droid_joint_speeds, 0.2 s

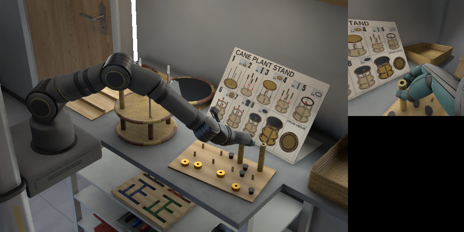R joints 59 56 5 76 86 29 -55, 516 -422 103, 61 36 -71, 51 -86 0, 15, tips 13 24 105, 18 51 106, 3 52 106. Torso joints 584. Base. Camera -574 -1120 1005, 62 58 -53, 68 -73 1

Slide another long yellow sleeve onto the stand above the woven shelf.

[0.00, 0.00, 0.00, 0.00, 0.00, 0.00, 0.00, 0.99, 0.000, 0.000, -0.003, -0.004, 0.005, -0.003, 0.000, 0.011, -0.003, 0.000, 0.000, 0.000, 0.00]
